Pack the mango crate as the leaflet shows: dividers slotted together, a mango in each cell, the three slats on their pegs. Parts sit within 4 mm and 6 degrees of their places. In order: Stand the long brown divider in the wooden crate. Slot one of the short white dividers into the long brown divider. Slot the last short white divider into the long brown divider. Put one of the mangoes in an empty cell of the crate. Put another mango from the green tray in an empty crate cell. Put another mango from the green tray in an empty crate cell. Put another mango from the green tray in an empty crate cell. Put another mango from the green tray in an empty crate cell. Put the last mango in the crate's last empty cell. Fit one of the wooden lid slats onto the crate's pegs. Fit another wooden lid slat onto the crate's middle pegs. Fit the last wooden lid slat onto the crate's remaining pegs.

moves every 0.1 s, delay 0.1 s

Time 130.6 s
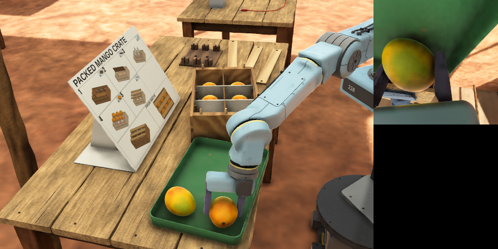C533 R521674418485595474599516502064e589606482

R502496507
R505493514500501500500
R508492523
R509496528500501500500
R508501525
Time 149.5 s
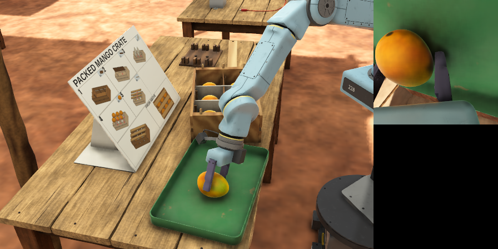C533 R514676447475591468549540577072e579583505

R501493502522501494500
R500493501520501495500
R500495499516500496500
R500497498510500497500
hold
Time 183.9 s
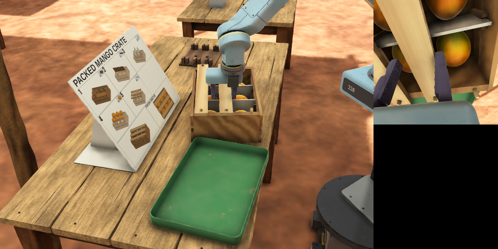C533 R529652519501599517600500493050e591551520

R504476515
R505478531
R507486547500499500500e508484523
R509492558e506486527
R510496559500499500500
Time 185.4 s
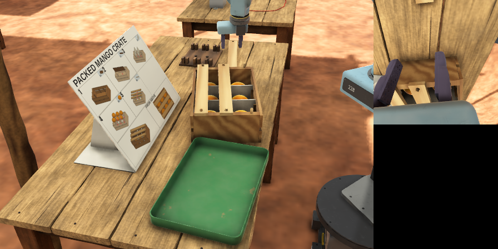C533 R543645602500599517600500501050e598540565

R509517559500498500500e496516535
R508521556
R507526548
R506532538500499500500
R503531523
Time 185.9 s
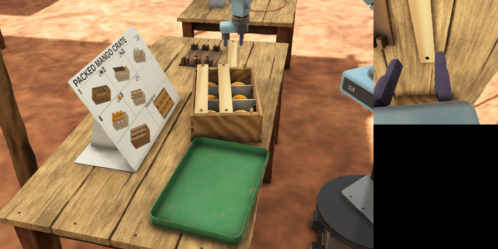C533 R548657632500599517600499504050e596549585

R502526511
R501516504
R500506501
R500501500
hold
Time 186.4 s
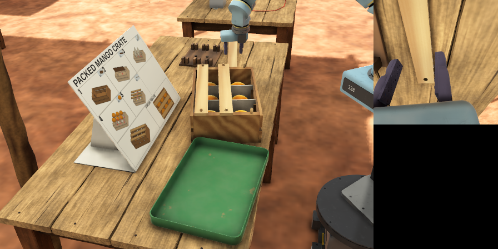C533 R549667636500599517600499504050e593557592

hold
R498507500501506500500
R497515500501511501500
R497519500500511500500
R498518501500509500500
R498515500500506500500
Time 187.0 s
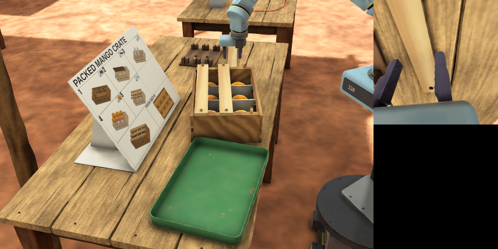C533 R548673637502598517600500490050e589562591

R498512499
R498507500
R497504500
R498502500
hold
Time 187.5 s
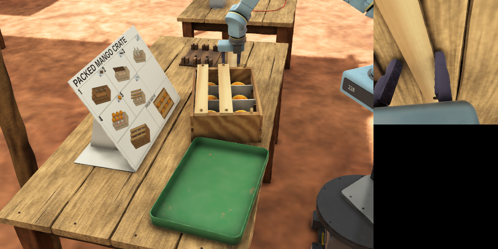C533 R547678637503598517599500487050e587567592

hold
hold
R500500500500500500460
R500500500500500500460
R500500500500500500460
R500500500500500500462
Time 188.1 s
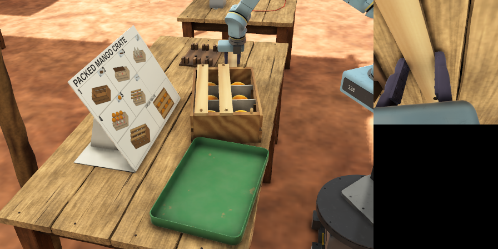C533 R547678637503598517599500487038e586567592

hold
hold
R500494500
R500483500
R500470497
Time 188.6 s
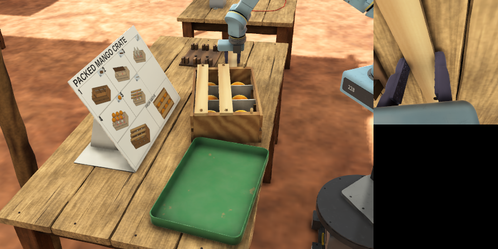C533 R547676637503598517599500487037e587566592

R500460490
R500455478500499500500
R501456465
R501463456
R500470448500499499500e509473459
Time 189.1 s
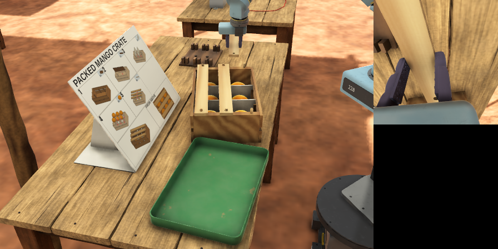C533 R547654625502599517599500487037e594550583

R500477444
R500483442500499500500
R501487442500499500500
R501490440
R500493440500499500500
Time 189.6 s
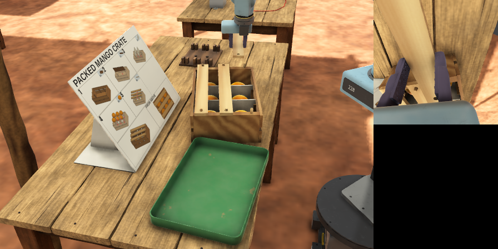C533 R547644593502599517599500489037e599538561

R500494441500499500500
R500496440500499500500
R501498439500499500500
R501499439500499500500
R500500439e504501465
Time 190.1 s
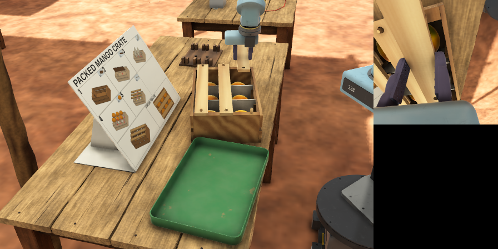C533 R546641560501599517600500491037e603534543

R500502440500499500500
R500504439
R500505444500499500500
R500507451
R500510462
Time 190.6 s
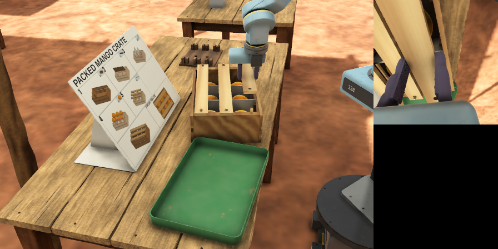C533 R546643527501598517600501493037e604536526

R501512475
R500509487
R500504496
hold
hold
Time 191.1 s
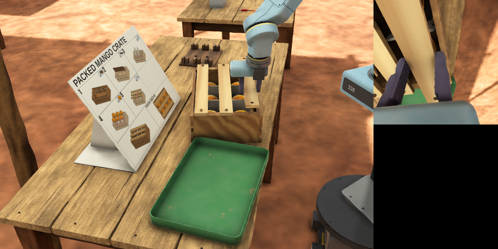C533 R546648518501599517600500493037e603539519

hold
R500502500
R500504500499500500500
R500505500
R500504501
R500504500
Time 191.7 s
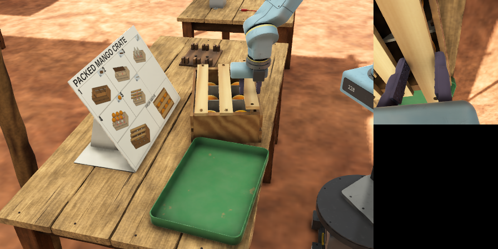C533 R546649518501599516600500493037e602540519

R500504500
R500504500
R500504500
R500506500
R500506500
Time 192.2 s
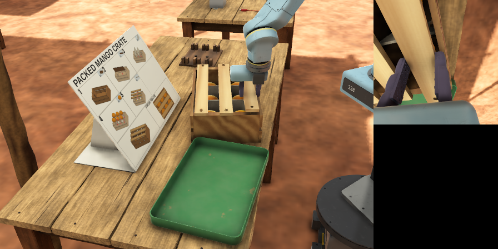C533 R546652518501599516600500493037e601541519

R500505500
R501504500
hold
hold
hold
R500501500499500500517
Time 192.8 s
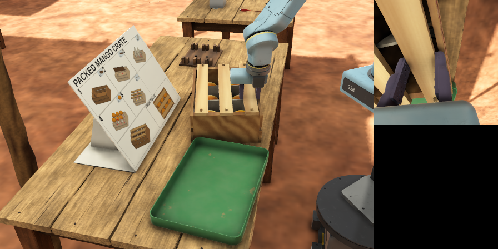C533 R546654518501599517600501493037e600542518

hold
hold
hold
hold
hold
R501496500
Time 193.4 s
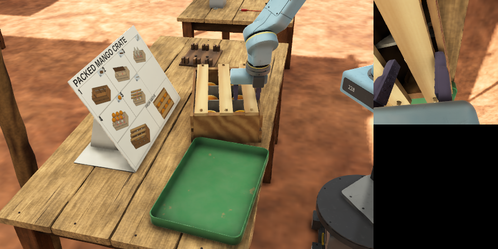C533 R546654518501599516600501493054e600542518

R503490500
R505480500
R505470501
R507461502
R509455503
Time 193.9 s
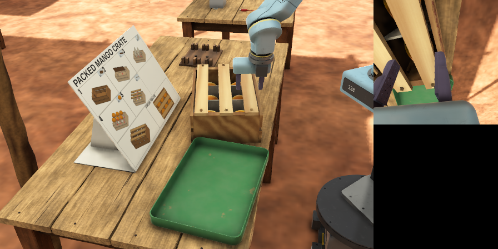C533 R548643518500599516600501493054e605537520

R509458503
R507465502e522485505
R504478501
R502490500
hold
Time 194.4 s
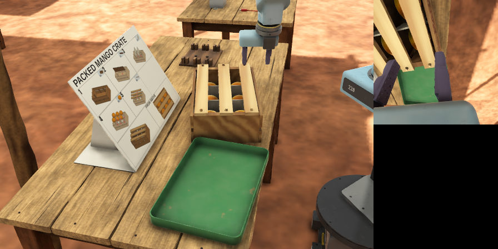C533 R552625519500599516600501493054e617528524

hold
hold
hold
hold
hold
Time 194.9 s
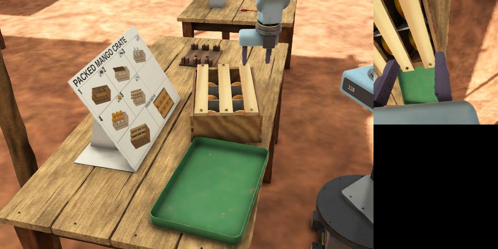C533 R552625519501599516600501493054e617527525

hold
hold
hold
hold
hold
